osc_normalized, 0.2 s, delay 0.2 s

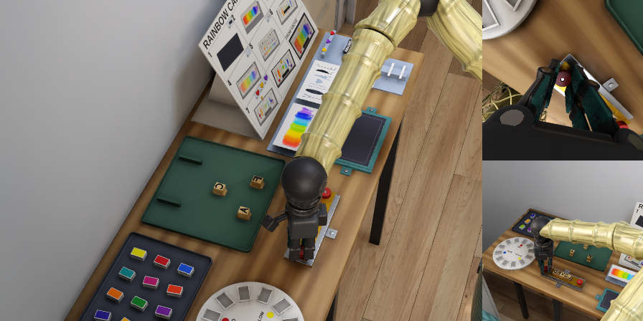R 543 152 44, 0 0 -100, 58 -82 0, 20. Camera 130 1000 1472, 35 -53 -77, -86 -51 -3

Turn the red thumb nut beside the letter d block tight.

[0.000, 0.000, 0.000, -0.004, -0.011, -0.649, 0.79]
